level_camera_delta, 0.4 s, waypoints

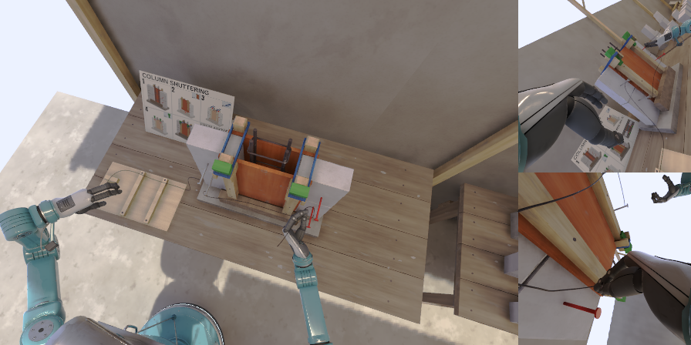R 166 876 197, 44 -46 77, -90 -29 34, 0, tips 14 48 124, 23 45 124, 5 49 127. L -446 840 236, 41 82 40, -74 56 -37, 66, tips 15 -6 125, 21 -87 126, 4 -87 126. Base. Camera 1203, 2 93 36, 100 -2 0

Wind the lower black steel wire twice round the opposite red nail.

R487499499502501492500t504520492i496489495m500490495 L500500500500500500501t500501500i500500500m500500500 B500500500
